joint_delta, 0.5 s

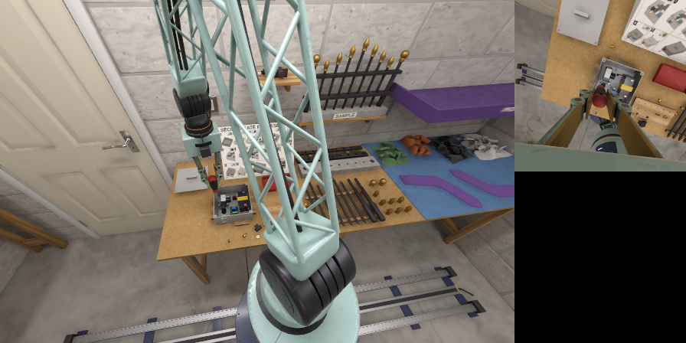R joints 16 24 137 3 21 -168, 498 -124 1060, -3 3 -100, -51 -86 -1, 31. Torso joints 223. Base. Head -51 47. Camera 31 148 1652, 43 -53 -73, -77 -64 0

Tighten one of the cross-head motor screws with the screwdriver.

R499506504503489498470 B500500500
